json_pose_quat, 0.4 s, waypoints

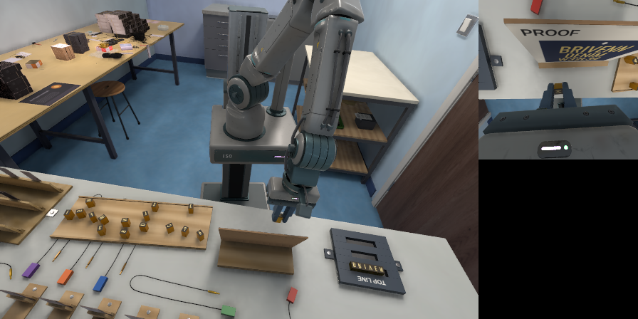R 460 65 885, 0 -11 -99, -6 -99 11, 16. Base. Camera 793 -91 1381, -74 8 -66, 6 100 6
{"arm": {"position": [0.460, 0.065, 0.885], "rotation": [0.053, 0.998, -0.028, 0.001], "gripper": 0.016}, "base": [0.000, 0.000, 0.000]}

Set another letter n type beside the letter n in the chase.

{"arm": {"position": [0.499, 0.184, 0.881], "rotation": [0.065, 0.960, 0.273, 0.019], "gripper": 0.000}}
